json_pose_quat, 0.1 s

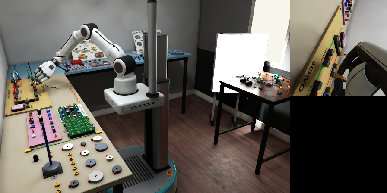R 588 -493 931, 78 -20 -59, 25 97 1, 1, tips 24 51 154, 26 82 155, 9 64 89, -14 61 79, -31 59 72. Base. Camera 604 1379 1516, -41 -82 -39, -89 45 -2
{"arm": {"position": [0.588, -0.493, 0.931], "rotation": [0.449, 0.114, 0.885, -0.055], "gripper": 0.001, "thumb": [0.024, 0.051, 0.154], "index": [0.026, 0.082, 0.155], "middle": [0.009, 0.064, 0.089], "ring": [-0.014, 0.061, 0.079], "little": [-0.031, 0.059, 0.072]}, "base": [0.000, 0.000, 0.000]}

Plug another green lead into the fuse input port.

{"arm": {"position": [0.569, -0.463, 0.933], "rotation": [0.391, 0.093, 0.915, -0.028], "gripper": 0.000, "thumb": [0.027, 0.066, 0.146], "index": [0.029, 0.068, 0.148], "little": [-0.030, 0.059, 0.073]}}
